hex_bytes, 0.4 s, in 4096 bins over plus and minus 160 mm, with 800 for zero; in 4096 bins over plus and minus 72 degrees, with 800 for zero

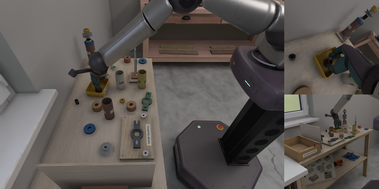R -213 540 599, 0 100 0, -42 0 91, 12, tips 15 31 124, 25 57 125, 8 58 125, -10 43 56, -22 42 51. Base. Camera 572, 1 70 71, 100 -2 0

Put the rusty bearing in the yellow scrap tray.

8037F9771800800800CD77DA69587582E8D583E81C8D884F800800800800800800800800800
